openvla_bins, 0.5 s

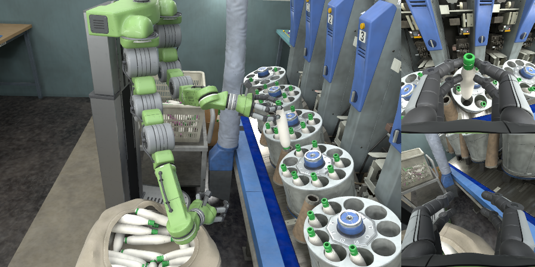R 53 255 1200, 43 -10 90, 85 38 -36, 50, tips 19 -33 147, 18 33 147, -18 33 147, -18 -33 146. L 276 -86 1176, 98 17 -6, -15 55 -82, 13, tips 19 15 145, 18 -14 145, -18 -18 146, -18 18 145. Base. Camera 1566, 3 -86 -50

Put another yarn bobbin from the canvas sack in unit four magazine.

127 127 128 128 128 128 102 128 128 128 128 128 128 128 128 128 128 128 128 129 130 130 128 128 128 1 128 128 128 128 128 128 128 128 128 128 128 128 128 128 128
